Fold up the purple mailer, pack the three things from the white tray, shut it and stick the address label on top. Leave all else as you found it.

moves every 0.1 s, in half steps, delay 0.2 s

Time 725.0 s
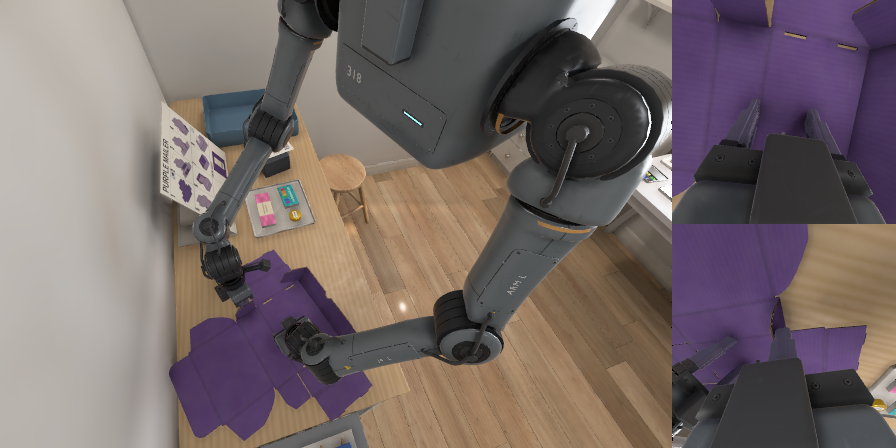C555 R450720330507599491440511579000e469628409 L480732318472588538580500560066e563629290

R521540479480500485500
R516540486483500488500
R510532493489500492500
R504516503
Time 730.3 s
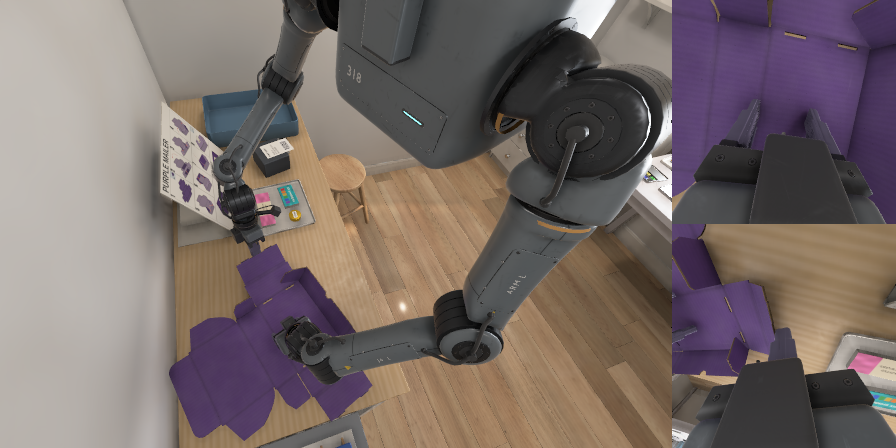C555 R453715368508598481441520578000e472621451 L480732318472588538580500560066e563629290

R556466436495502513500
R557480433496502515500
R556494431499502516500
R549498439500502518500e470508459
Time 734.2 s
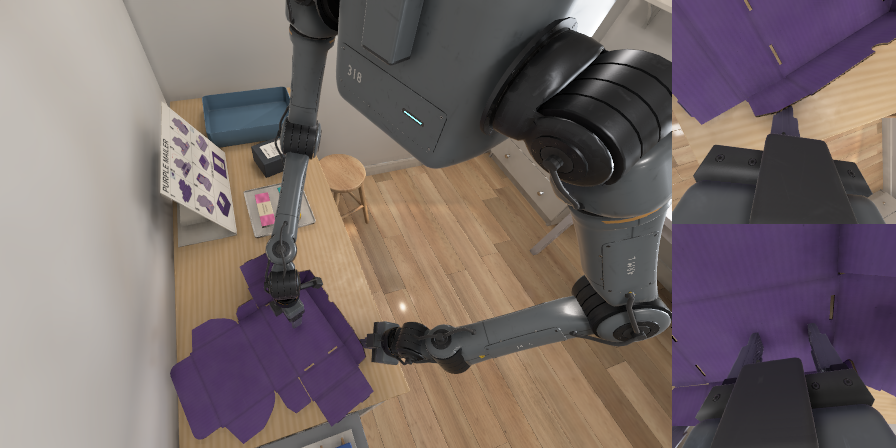C555 R481734329500600500439500579066e487632407 L531724303463590523507478597000e618615293

L439486498524476489500
L440492517522478490500
L451496536519476489500
L466502549515474489500
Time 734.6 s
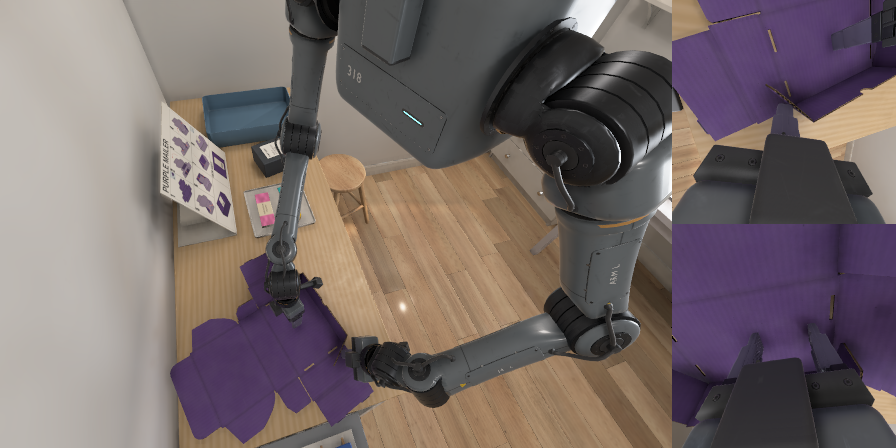C555 R481734329500600500439500579066e487632407 L520721301465589530490464593000e610620292

L482508555512476488500
L492514554512476488500
L505520548512476488500
L513518536508476489500
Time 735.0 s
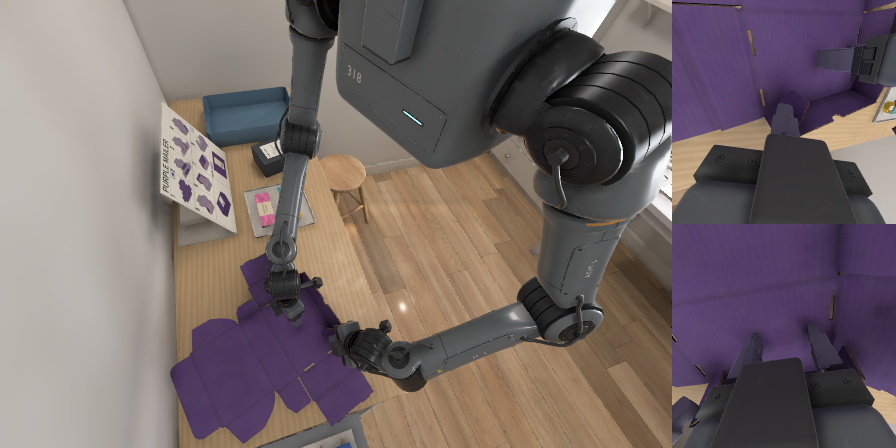C555 R481734329500600500439500579066e487632407 L513723312467588534467456583000e602626300

L511490486496482486500
L509464434485490483500
L494470403482494480500
L481494403481496478500
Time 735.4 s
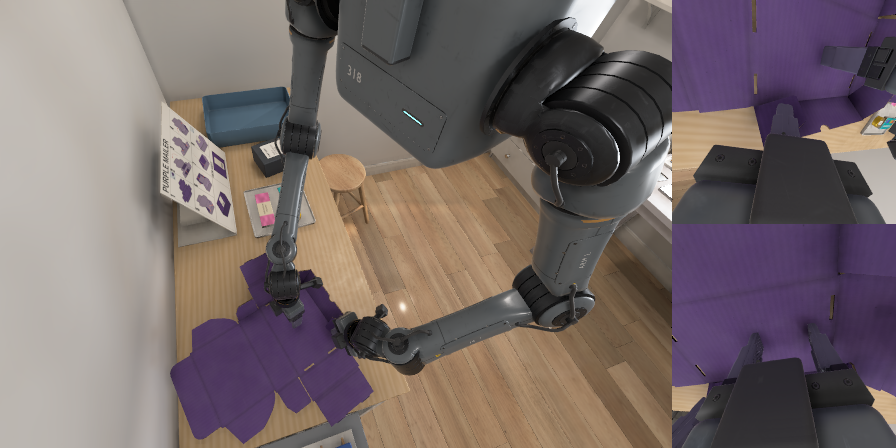C555 R481734329500600500439500579066e487632407 L515721310473592528452462579000e604626303

L469516406482496480500
L463530407483496482500
L460534411483498484500
L460534411483498484500
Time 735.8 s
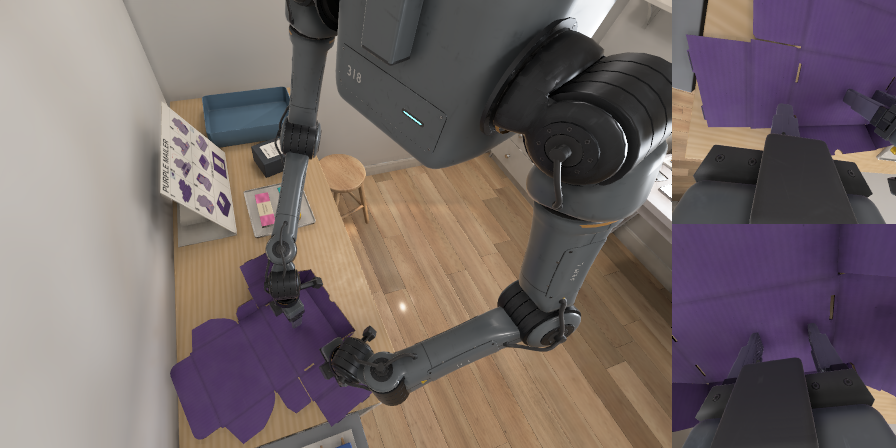C555 R481734329500600500439500579066e487632407 L510722292485598516445478581000e595628297

L460536411483498482500
L463532416483498484500
L478518449489498492500
hold
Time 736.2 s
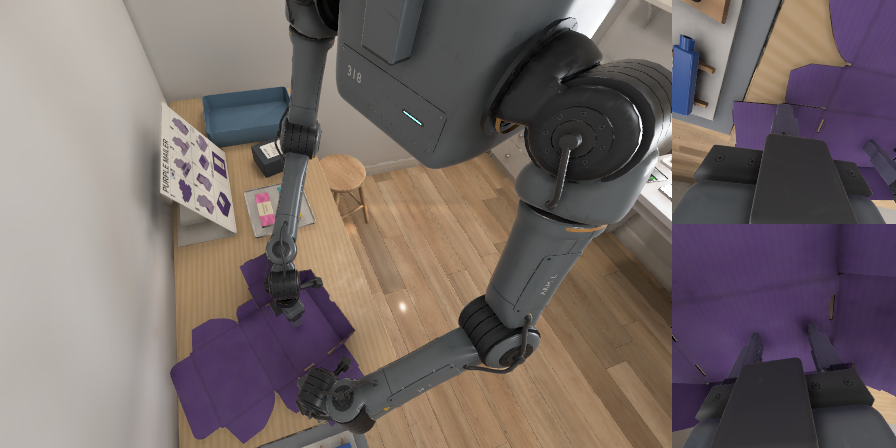C555 R481734329500600500439500579066e487632407 L499731270499600502442498581000e571628287

hold
hold
hold
L502500499499500498500
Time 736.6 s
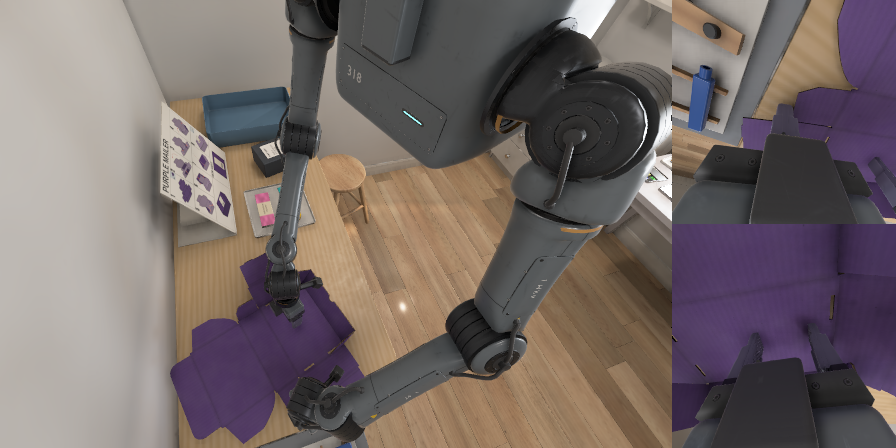C555 R481734329500600500439500579066e487632407 L499732268500600500442500581000e569628286

L500506500
L499516503
L499518507
L498510510
L495502509
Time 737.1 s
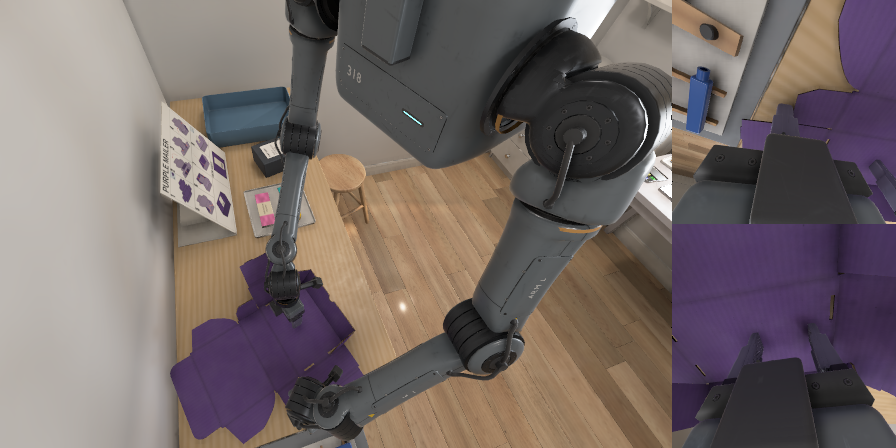C555 R481734329500600500439500579066e487632407 L499734268500600500442500581000e567628286

L495500509
L494496512
L494488512
L493478512
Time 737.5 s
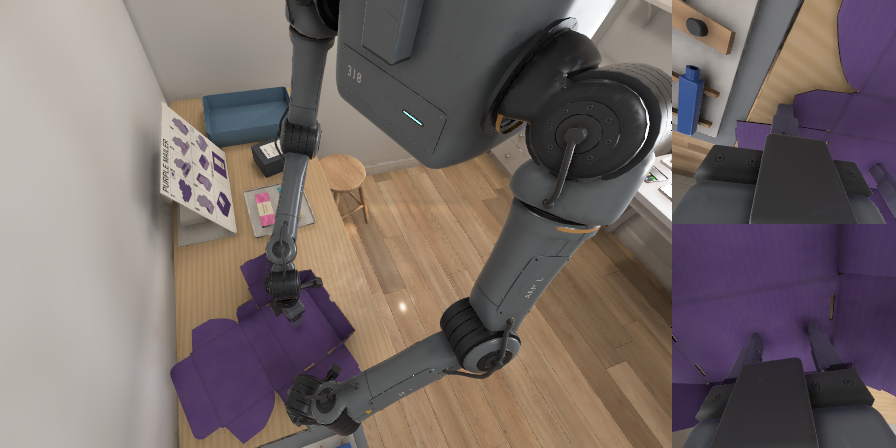C555 R481734329500600500439500579066e487632407 L498734269501600499441501581000e567628287

L490472516
L487466519
L485460525
L479460534
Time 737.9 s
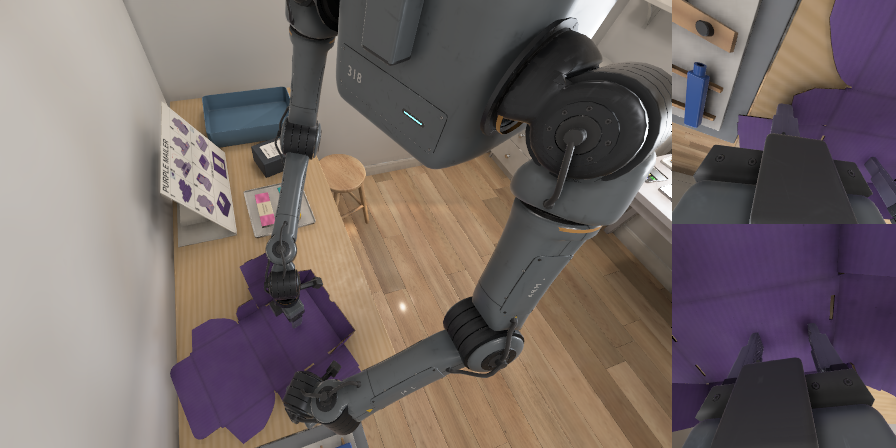C555 R481734329500600500439500579066e487632407 L498730270501600499441502581000e569628287

L470466545
L462478551508500507500
L451490552518500514500
L453500546523500516500
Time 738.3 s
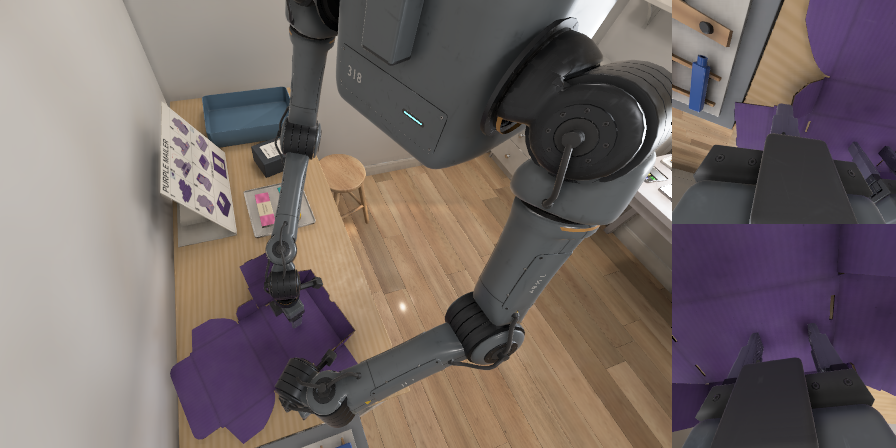C555 R481734329500600500439500579066e487632407 L494721274502600499442502581000e570629291

L460504541525500519500e478500510
L466518545525500521500
L472532540526500518500
L480540532526500517500
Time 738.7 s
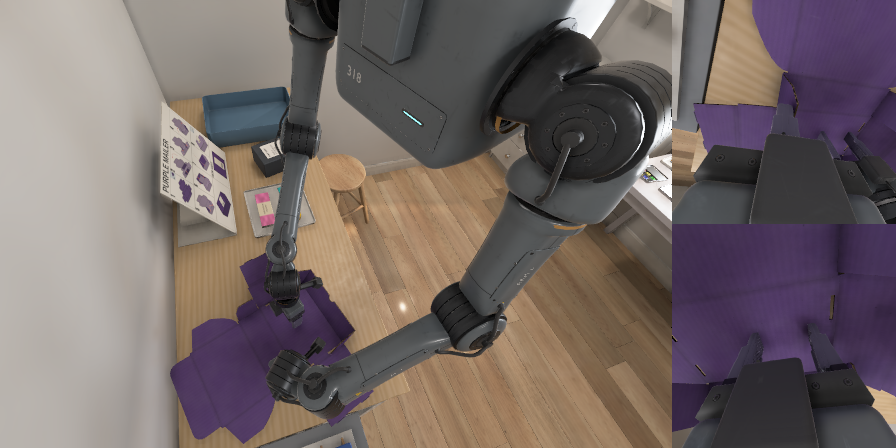C555 R481734329500600500439500579066e487632407 L483721286488598517443480580000e564630295

L485538520524500518500
L493532512518500514500
L499524507510500506500
L512500492500500500500
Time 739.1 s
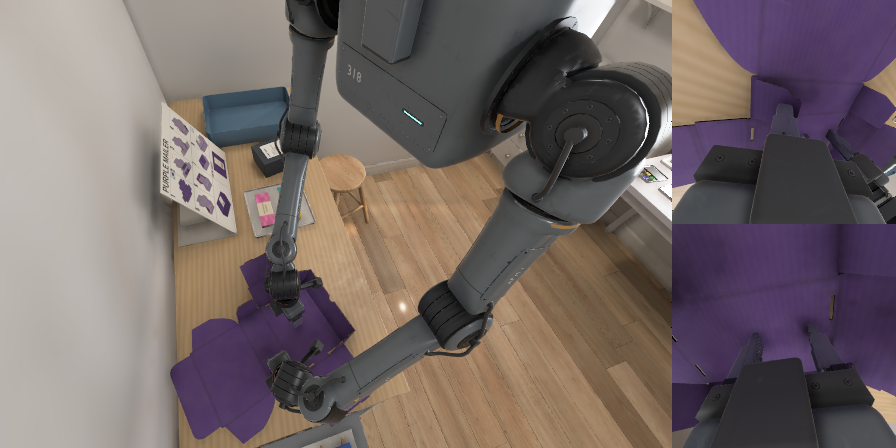C555 R481734329500600500439500579066e487632406 L478729293476591534447458574000e557629294

L534464469491500495500
L557450451487500491500
L568458448485500487500
L573478452482500486500
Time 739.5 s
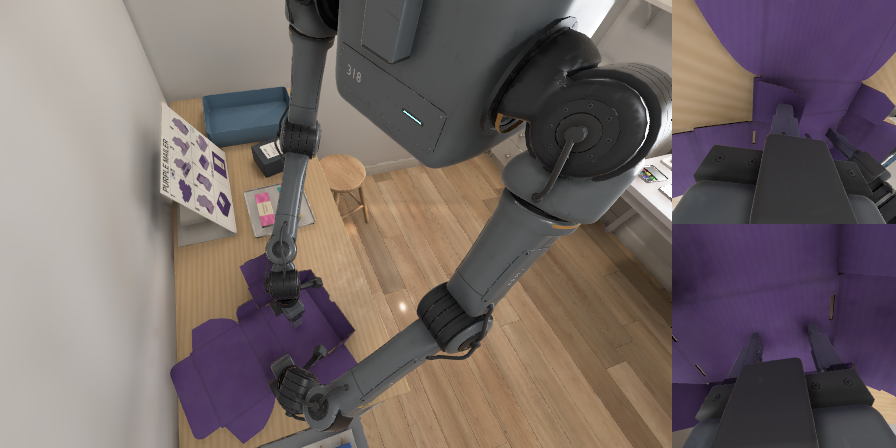C555 R481734329500600500439500579066e487632407 L483725289476592533447460575000e565630294

L583502456482500486500
L589518463483500488500
L587524464483500488500
L588528465482500486500
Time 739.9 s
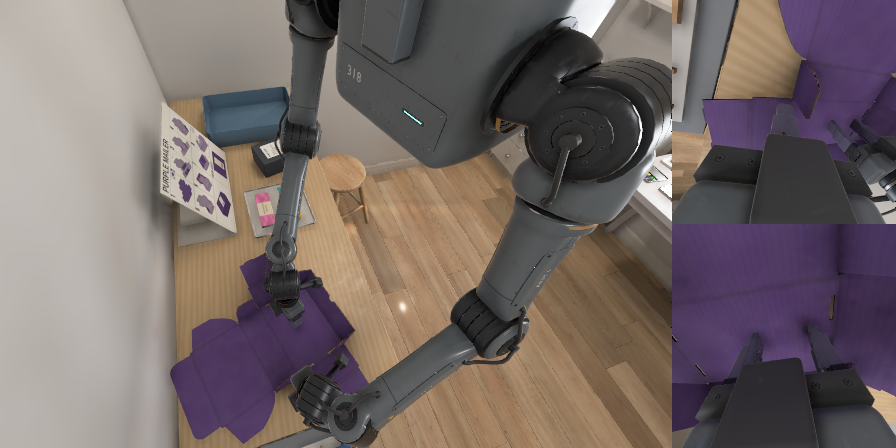C555 R481734329500600500439500579066e487632407 L497722280484596522444473578000e575630293

L588528465482500486500
L588526465483500488500
L587526464483500488500
L567520473487500491500
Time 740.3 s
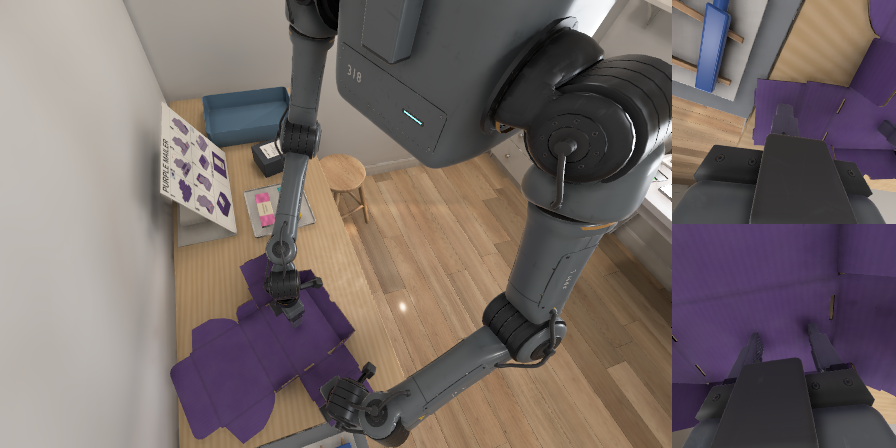C555 R481734329500600500439500579066e487632406 L519728271495600508442491581000e591626290

L531508490
hold
L500500500
hold
